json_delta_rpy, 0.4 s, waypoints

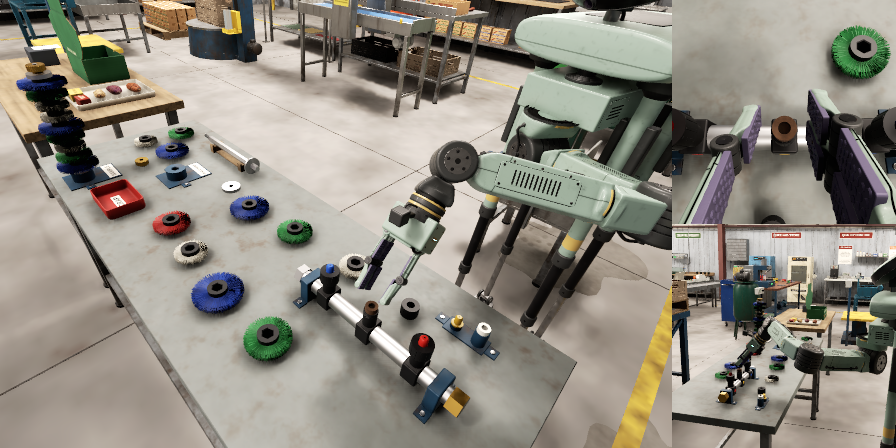R 822 125 150, 63 14 -77, 21 -98 0, 36. Base. Camera 1126 441 617, -44 -66 -61, -85 52 5

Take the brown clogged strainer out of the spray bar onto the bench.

{"arm": {"position": {"x": 0.3, "y": -0.3, "z": -8.1}, "rotation": {"roll": 0.0, "pitch": -0.2, "yaw": 0.1}}}
